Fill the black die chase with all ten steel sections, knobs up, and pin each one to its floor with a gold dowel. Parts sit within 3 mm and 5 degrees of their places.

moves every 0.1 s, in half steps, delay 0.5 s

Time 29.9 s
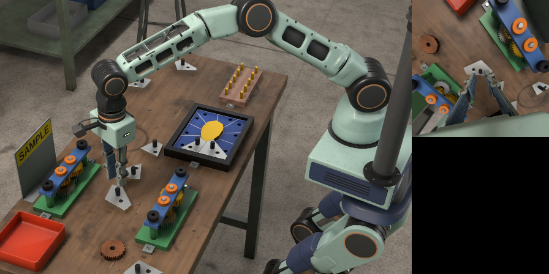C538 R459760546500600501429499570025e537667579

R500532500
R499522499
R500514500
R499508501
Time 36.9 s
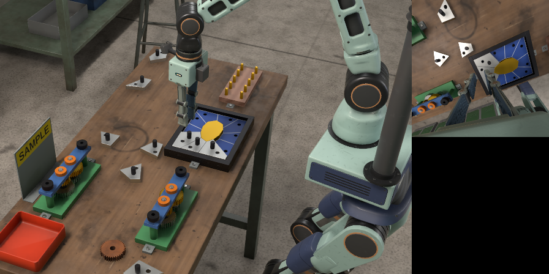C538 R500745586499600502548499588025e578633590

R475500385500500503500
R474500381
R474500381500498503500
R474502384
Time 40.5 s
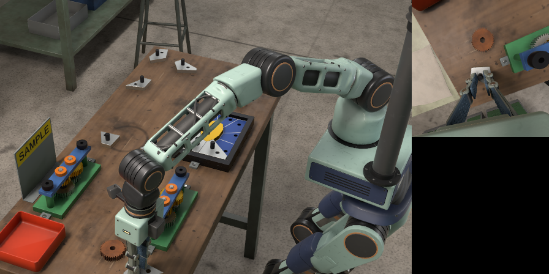C538 R477771484493600504547500588012e544679539

R500492500
R500480500
R500458500
R500440500
R500422500
R503414500
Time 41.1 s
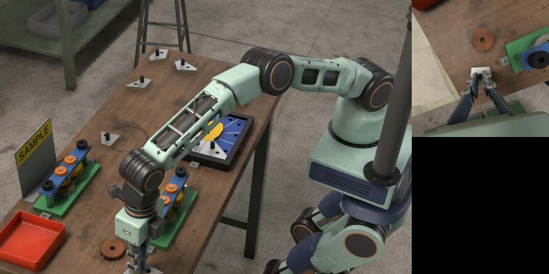C538 R477771484493600504547500588012e544679540

R503414500
R503424503500502500500
R506442519500508500500
R516458539500514500500
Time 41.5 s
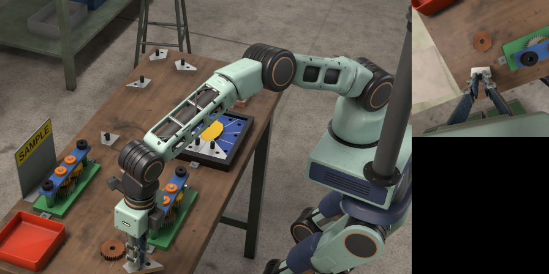C538 R477761485493600504547500588012e545675541

R528476564500522500500
R537490583500528500500
R543496599501534499500
R547498609501538499500
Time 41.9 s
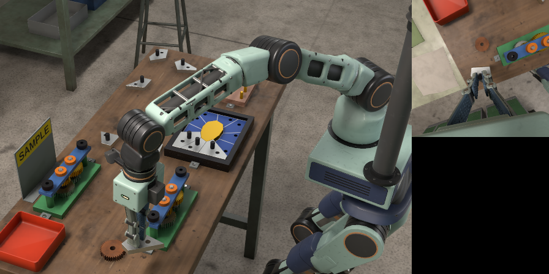C538 R477744485493600504549500587012e548670542

R548498610500538497500
R549498612500538497500
R548498610501538499500
R548498607501538499500
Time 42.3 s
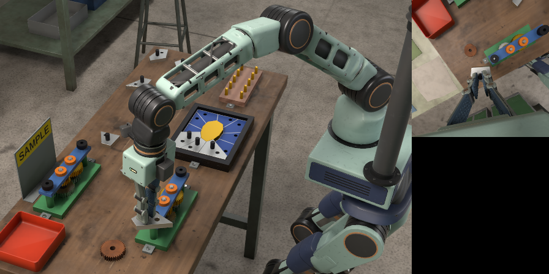C538 R484740500493600504564501577012e556652554

R548498610501538499500
R548496610501538499500
R547496609503538497500
R547498606500538497500
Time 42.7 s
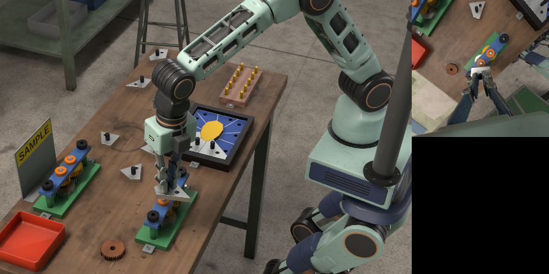C538 R494740525495600505583501555012e568639567

R547506609501538499500
R548512610501538499500
R548526610501538499500
R548540607501538499500
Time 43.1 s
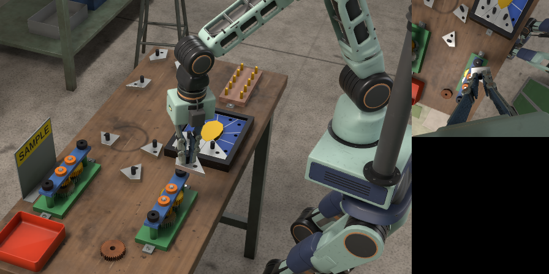C538 R505740549497600506596501529012e581631576

R543552596501534499500
R537560585501530499500
R528556564501522499500
R518546541501514499500
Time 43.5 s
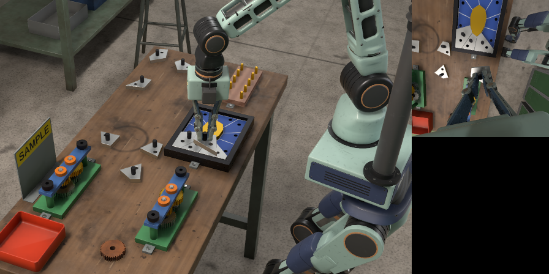C538 R516743573499600506600501500012e591628582

R508530517
R503518506500502500500
R500506500
R500500500
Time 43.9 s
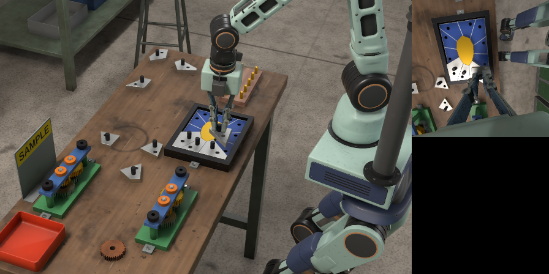C538 R525755593502600506597500475012e590628585

hold
hold
R500502500
R500508500
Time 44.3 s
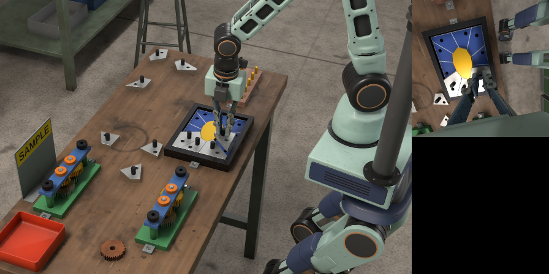C538 R527762597502600507596500471012e586629586

R501510499
R501510499
R500512500
R500514500
R500514500
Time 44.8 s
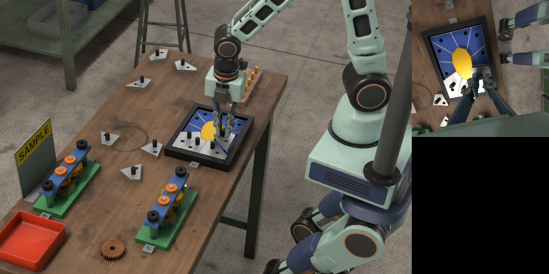C538 R526763597502600506596500471012e585629586

R499512499
R499506499
hold
hold
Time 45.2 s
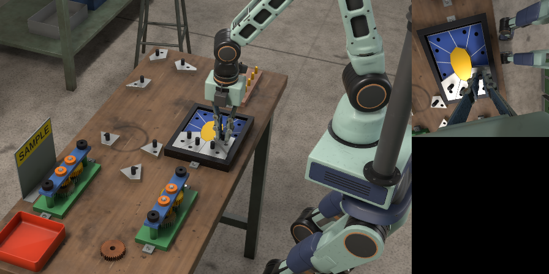C538 R527766597502600506596500471012e583630586

R500504500501502501510
R500504500501502501508
R501502499500500500500
hold
R500494500
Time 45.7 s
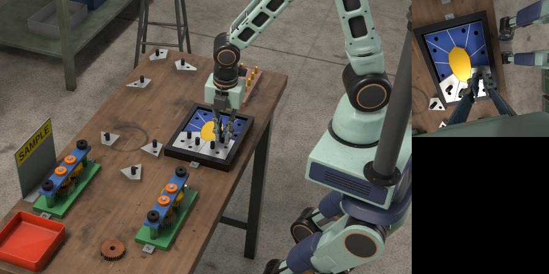C538 R526767597502600507596500471012e581631586

R499486501
R499474501
R500458500500498500500
R490452501500492500505
